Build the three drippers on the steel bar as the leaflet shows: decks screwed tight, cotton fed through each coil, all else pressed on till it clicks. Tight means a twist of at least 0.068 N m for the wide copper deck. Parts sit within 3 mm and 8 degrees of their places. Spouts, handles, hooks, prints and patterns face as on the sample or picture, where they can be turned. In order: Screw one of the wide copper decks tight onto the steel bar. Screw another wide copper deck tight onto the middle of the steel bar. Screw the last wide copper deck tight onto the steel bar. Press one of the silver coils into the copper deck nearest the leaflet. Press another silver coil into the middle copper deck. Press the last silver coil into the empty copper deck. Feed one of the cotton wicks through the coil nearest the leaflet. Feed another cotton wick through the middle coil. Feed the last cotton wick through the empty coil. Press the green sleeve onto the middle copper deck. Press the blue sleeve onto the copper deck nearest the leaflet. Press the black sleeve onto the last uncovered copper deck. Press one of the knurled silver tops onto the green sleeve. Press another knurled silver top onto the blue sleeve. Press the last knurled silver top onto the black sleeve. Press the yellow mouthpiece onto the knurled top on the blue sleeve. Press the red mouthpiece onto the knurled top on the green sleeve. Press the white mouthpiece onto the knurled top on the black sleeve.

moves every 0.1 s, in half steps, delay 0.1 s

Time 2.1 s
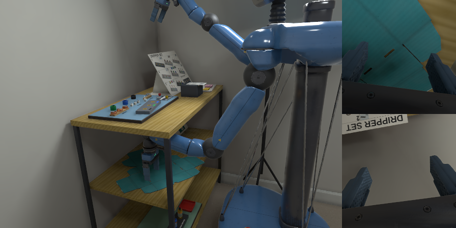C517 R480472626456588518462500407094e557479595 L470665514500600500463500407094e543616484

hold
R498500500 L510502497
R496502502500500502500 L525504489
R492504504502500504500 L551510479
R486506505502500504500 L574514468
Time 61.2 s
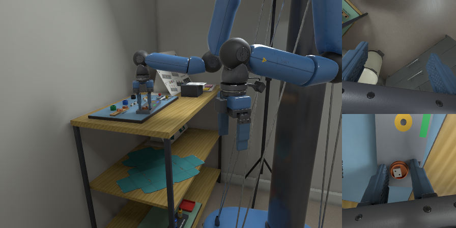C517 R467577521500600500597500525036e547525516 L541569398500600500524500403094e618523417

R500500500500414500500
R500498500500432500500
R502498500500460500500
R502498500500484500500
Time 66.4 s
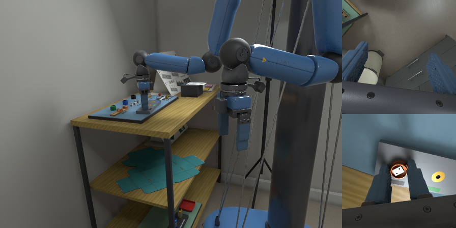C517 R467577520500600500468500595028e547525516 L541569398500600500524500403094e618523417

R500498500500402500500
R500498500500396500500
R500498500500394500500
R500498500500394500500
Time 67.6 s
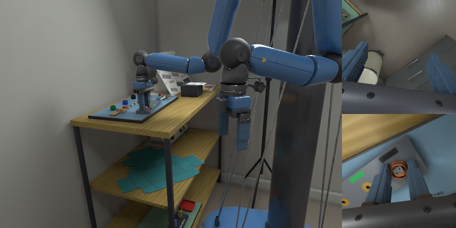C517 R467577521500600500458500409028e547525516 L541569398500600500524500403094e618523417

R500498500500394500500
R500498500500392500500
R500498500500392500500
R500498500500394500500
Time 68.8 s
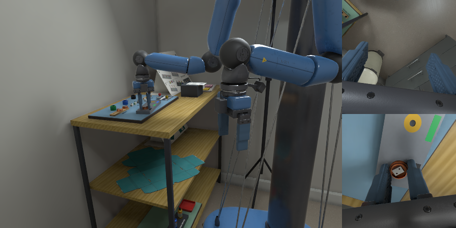C517 R467577520500600500591500542028e547525516 L541569398500600500524500403094e618523417

R500498502500396502500
R500498502500412502500
R500498502500432500510
R500498502500460500508
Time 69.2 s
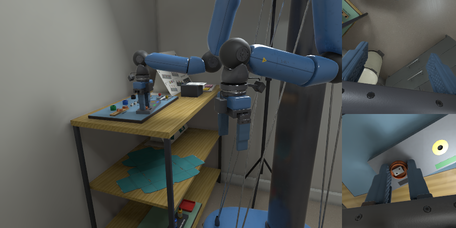C517 R467577520500600500546500589028e547525516 L541569398500600500524500403094e618523417

R500498502500482502500
R500500500
R500500500500500500500
hold
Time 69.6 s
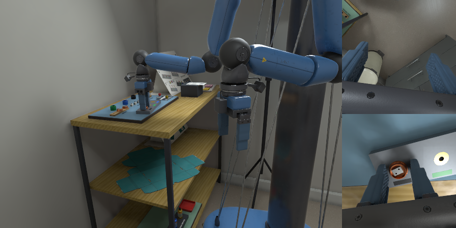C517 R467577521500600500528500596036e547525516 L541569398500600500524500403094e618523417

hold
hold
hold
R500500500500530500500
R500500500500562500500
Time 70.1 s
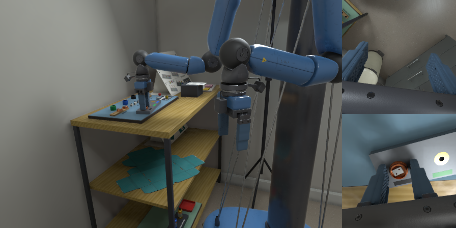C517 R467577521500600500537500593036e547525516 L541569398500600500524500403094e618523417

R500500500500584500500
R500500500500598500500
R502500498500604500500
R502500498500606500500
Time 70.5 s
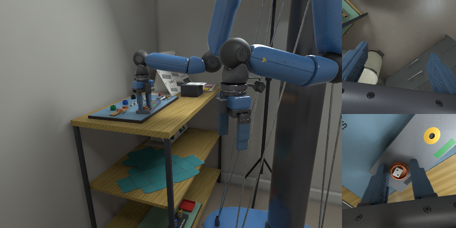C517 R467577521500600500584500555036e547525516 L541569398500600500524500403094e618523417

R500500500500606500500
R500500502500608500500
R500498500500608500500
R500498500498606500500
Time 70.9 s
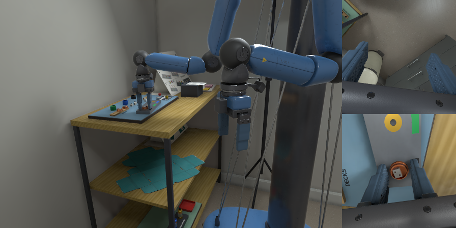C517 R467577521500600500594500467036e547525516 L541569398500600500524500403094e618523417

R500500500498606500500
R500500500500608500500
R500500500500606500500
R500500500500606500500
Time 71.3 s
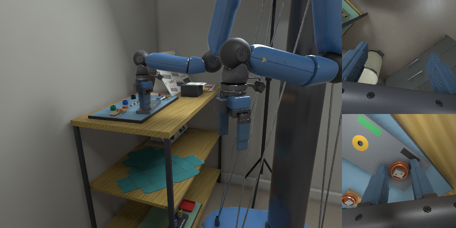C517 R467577521500600500541500409036e547525516 L541569398500600500524500403094e618523417

R500500500500608500500
R500498500500608500500
R500498500498606500500
R500500500498606500500
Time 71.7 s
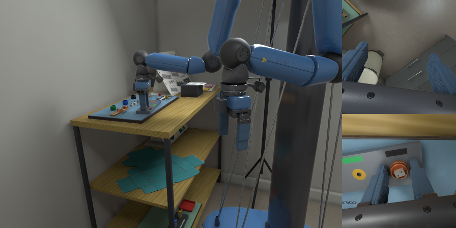C517 R467577521500600500462500408036e547525516 L541569398500600500524500403094e618523417

R500500500500606500500
R500500500500606500500
R500500500500606500500
R500500500500608500500
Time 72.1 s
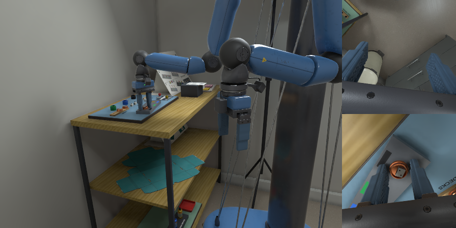C517 R467577521500600500407500464036e547525516 L541569398500600500524500403094e618523417

R500498500500608500500
R500498500500606500500
R500500500500606500500
R502500500500606500500
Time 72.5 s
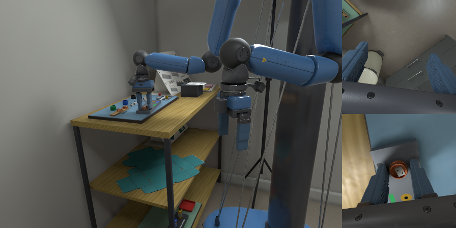C517 R467577521500600500410500543036e547525516 L541569398500600500524500403094e618523417

R500500500500606500500
R500500500500604500489
R500500500500592500500
R502500500500572500500
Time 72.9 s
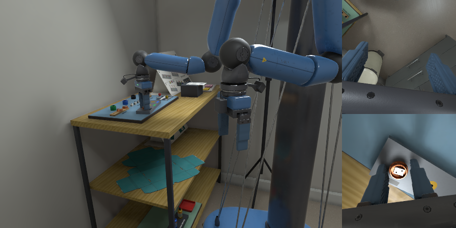C517 R467577521500600500465500594035e546525516 L541569398500600500524500403094e618523417

R500500500500542500500
R500498500500510500500
R500498500500472502500
R500498500500440502495
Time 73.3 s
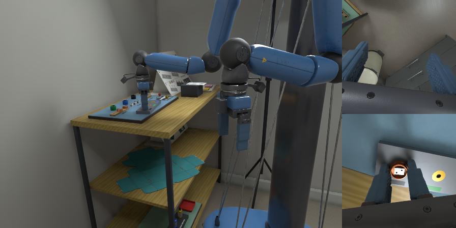C517 R467577520500600500479500598028e546525516 L541569398500600500524500403094e618523417

R500498502500416500500
R500498502500402500500
R500498502500396500500
R500498500500394500500
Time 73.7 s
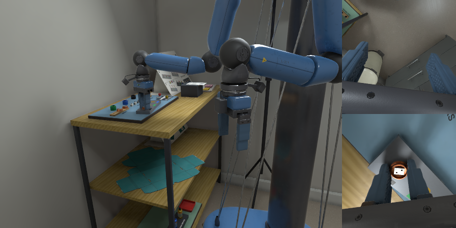C517 R467577520500600500417500556028e547525516 L541569398500600500524500403094e618523417

R500498500500394500500
R500498500500392500500
R500498502500392502500
R500498502500394502500
